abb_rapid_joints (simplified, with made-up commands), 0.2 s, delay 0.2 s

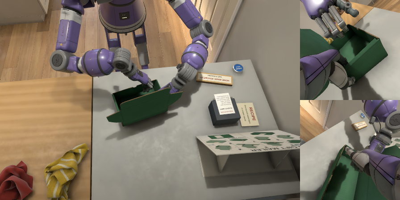R joints 79 27 -63 113 61 -87 -17, 427 -11 118, 14 -29 -95, 7 96 -28, 0, tips 65 96 79, 23 81 105, 5 84 111, -13 79 106. L joints 57 39 -41 97 72 -67 -54, 492 119 38, 17 1 -99, -11 99 0, 13, tips 16 -37 122, 20 -65 125, 4 -64 125, -12 -63 121. Torso joints 446. Base. Camera 963 -50 1030, -45 9 -89, 21 98 -1
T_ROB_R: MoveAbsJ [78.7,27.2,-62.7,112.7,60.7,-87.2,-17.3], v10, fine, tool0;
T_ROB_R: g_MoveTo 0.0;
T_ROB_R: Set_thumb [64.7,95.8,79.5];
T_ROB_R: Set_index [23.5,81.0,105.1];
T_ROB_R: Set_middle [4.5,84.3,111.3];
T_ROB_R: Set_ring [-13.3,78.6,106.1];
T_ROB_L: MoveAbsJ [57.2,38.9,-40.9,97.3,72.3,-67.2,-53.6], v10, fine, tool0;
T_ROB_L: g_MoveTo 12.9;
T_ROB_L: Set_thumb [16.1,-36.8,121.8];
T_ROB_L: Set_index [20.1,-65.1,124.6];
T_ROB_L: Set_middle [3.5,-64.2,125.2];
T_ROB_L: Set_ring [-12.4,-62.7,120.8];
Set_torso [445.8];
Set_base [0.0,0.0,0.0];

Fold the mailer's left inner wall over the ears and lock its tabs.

T_ROB_R: MoveAbsJ [77.3,17.2,-68.4,113.7,49.2,-86.5,-9.0], v200, fine, tool0;
T_ROB_R: Set_thumb [64.3,96.5,79.0];
T_ROB_R: Set_index [23.5,80.9,105.1];
T_ROB_R: Set_middle [4.5,84.6,111.4];
T_ROB_R: Set_ring [-13.3,78.5,106.1];
T_ROB_L: MoveAbsJ [57.1,38.8,-41.0,97.2,72.2,-66.9,-53.6], v10, fine, tool0;
T_ROB_L: g_MoveTo 0.0;
T_ROB_L: Set_thumb [20.1,-65.0,107.8];
T_ROB_L: Set_index [20.2,-46.0,117.6];
T_ROB_L: Set_middle [4.8,-51.3,119.2];
T_ROB_L: Set_ring [-12.2,-58.9,119.8];
